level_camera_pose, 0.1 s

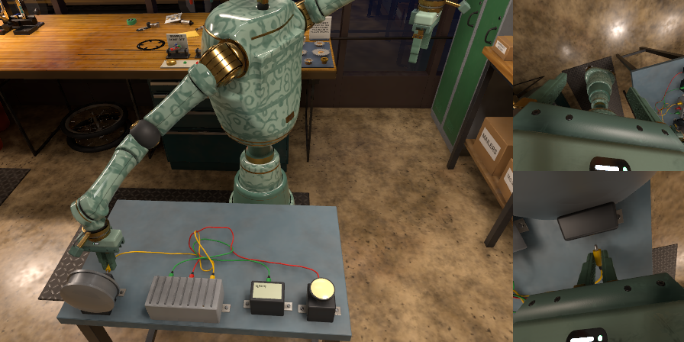R -465 887 634, -1 99 -15, -100 1 9, 12. L 474 460 1073, 0 100 0, -56 0 -83, 110. Base. Camera 937, -2 65 76, 100 4 0
R384722409499599485400501509012 L619615518500600500444500417110 B500500500

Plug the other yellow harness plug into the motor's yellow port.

R383722406499599485400501509000
